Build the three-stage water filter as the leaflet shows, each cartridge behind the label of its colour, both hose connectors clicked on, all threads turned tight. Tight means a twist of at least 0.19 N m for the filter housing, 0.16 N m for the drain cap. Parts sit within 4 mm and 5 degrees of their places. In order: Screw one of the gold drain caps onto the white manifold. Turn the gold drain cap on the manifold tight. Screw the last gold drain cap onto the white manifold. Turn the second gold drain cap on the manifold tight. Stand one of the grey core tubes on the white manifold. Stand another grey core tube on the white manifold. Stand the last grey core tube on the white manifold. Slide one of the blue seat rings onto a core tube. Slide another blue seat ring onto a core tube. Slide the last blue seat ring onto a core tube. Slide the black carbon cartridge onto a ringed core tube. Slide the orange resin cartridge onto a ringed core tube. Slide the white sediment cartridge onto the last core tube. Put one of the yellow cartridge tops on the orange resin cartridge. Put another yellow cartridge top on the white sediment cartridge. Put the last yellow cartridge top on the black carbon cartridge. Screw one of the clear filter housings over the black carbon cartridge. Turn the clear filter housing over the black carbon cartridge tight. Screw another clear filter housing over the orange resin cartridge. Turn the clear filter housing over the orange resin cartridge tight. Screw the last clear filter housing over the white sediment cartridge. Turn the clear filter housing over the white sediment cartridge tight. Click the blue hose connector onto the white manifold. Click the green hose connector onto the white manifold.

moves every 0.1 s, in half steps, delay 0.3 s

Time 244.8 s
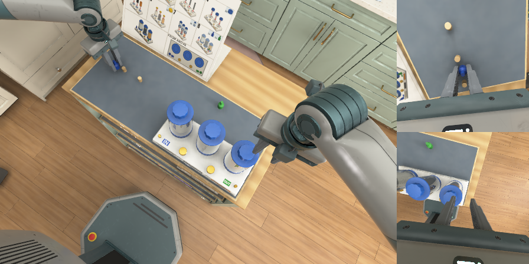C573 R548640278500600500588500453039e584574201 L429693373501600500438500421020e352600343

R465510602500490500500 L531416451501478502500e515456506
R455516622502490499500 L549418422500464500500
R454526631502488499500 L569434395500454500500
R452536632502488499500e435518630 L575450380498448501500
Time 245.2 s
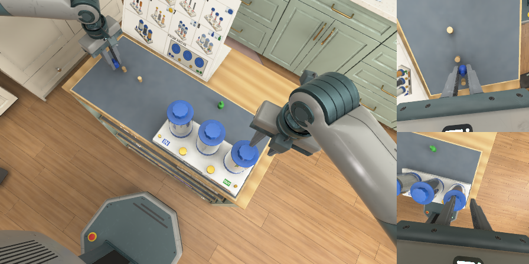C573 R545641285499600500589501455039e582574206 L430686371500600501441501419020e352597343

R455546630502488499500 L580466374497444500500
R456556624502488499500 L583476371497442500500
R459574614502490499500 L582486370499442498500e595496513
R463590603504492499500 L583492369497442500500e604498511
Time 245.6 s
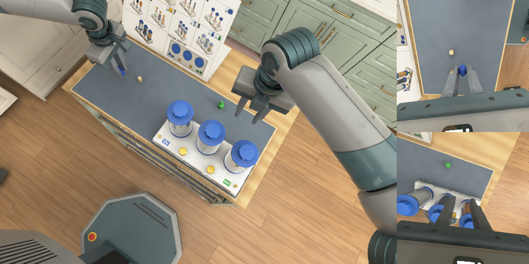C573 R537646308499600499592500461039e573575228 L441675353500600501465501406020e357591345

R470608583504494499500 L582496370499442498500e615498506
R480616560504494499500 L582500370499442498500
R488610534e465566539 L582502373500444500500
R497590515e479554521 L578504378497446500500
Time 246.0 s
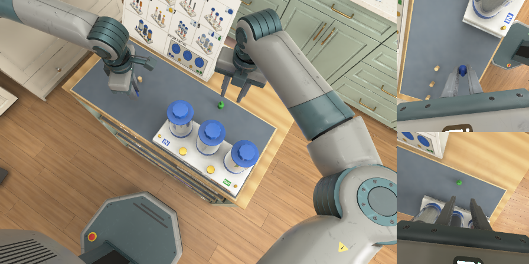C573 R530659329500600499594500467039e560582247 L456673331500600501500501400020e372590347

R500556503 L566506395497454500500
R500526497 L550506417499464498500
L530504450499478498500
hold
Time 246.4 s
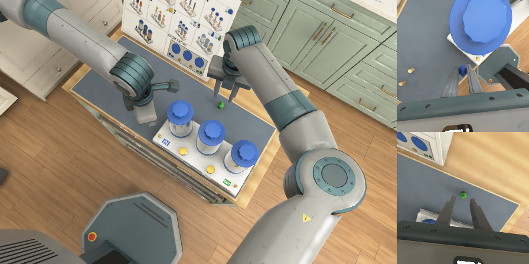C573 R528677335500600500595500469039e553594255 L470674310500600501533501406020e393590347

L502500493
hold
hold
L499516498
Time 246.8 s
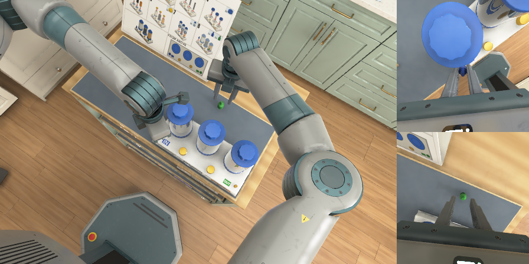C573 R528679335500600500595500469039e554596255 L475675301500600500545500411020e404592345

L499534498
L497544500
L497538500
L499522498
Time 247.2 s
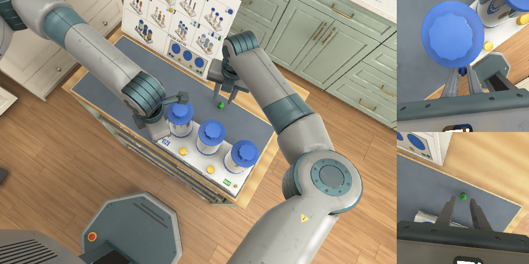C573 R528679335500600500595500469039e554596255 L475676301500600500545500411020e404593345

hold
hold
hold
L499514498
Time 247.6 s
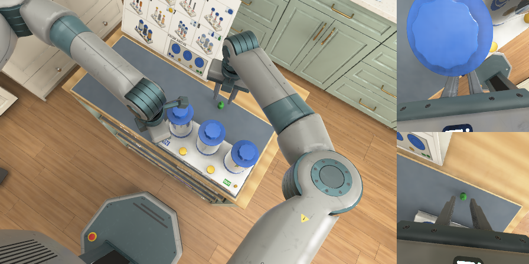C573 R528679335500600500595500469039e554596255 L475682301500600500545500411020e404597345

L499524498
L499528498
L499528498
L499526498
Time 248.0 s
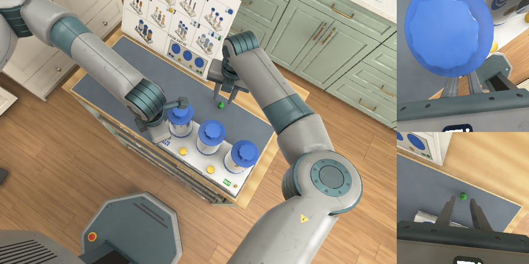C573 R528679335500600500595500469039e554596255 L475683301500600500545500411020e404597345

L499516498
L499510498
L499502498
L499500498
hold
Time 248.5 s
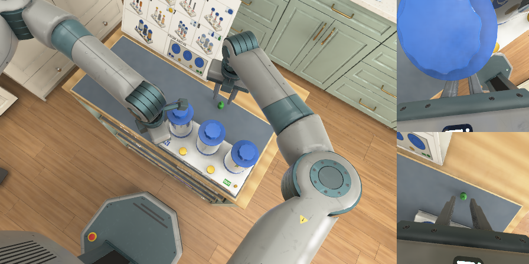C573 R528679335500600501595500469039e553596255 L475684301500600500545500411020e404599345

hold
R499510496 L499496498
R499528496 L499494498
R501548494 L499492498
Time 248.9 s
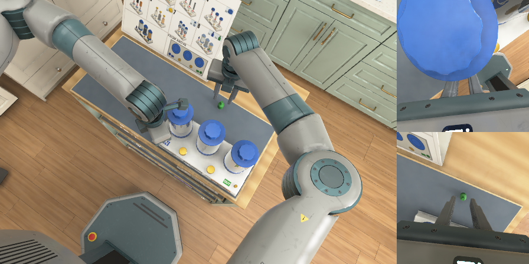C573 R528679335500600500595500469039e554596255 L475684301500600500545500411020e404599345

R500556497
R499556496
R498548497
R498530497
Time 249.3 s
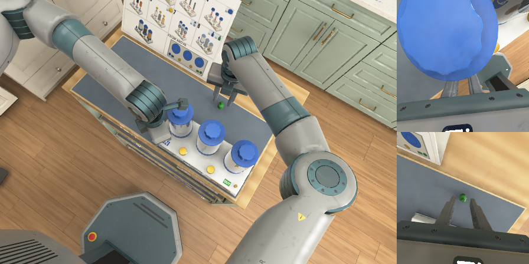C573 R528685335500600500595500469039e553598255 L475684301500600500545500411020e404599345

hold
hold
hold
hold
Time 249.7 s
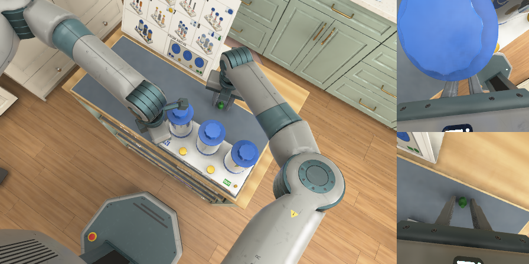C573 R528693335500600500595500469039e553604255 L475684301500600500545500411020e404599345

hold
R499498498500500500460 L499492498503500500519
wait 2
L499494498500500500500
hold
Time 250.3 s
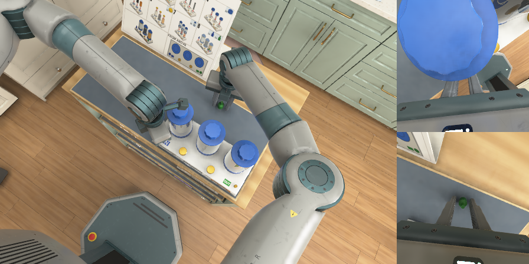C573 R528693335500600500595500469021e552604255 L475684301500600500545500411020e404599345

L498498497
R499480496 L500480497
R501444492e506466501 L502442496e504464502
R501404479500498500500e519442488 L510414490e508444497
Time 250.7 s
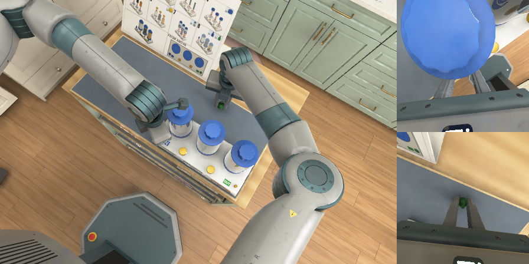C573 R528693335500600500595500469020e552604255 L475683302500600501545500411039e405598345

R505376461499496498500e533426475 L515406481e521438494
R507368440500494500500e545420456 L517426477
R510370424498492501500 L513458485
R511378412498492501500 L505484494
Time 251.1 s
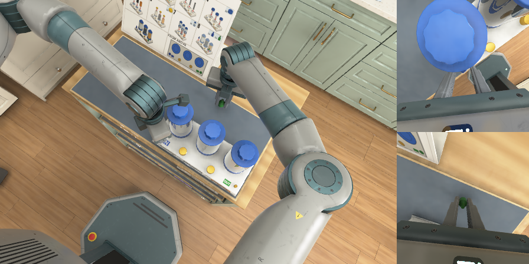C573 R528685334500600501595500469020e554599254 L476676302500600501545500411039e405593345

R511384402496490501500
R510392392497490500500 L499498498
R512402383497488500500
R514412376498488501500e550452407
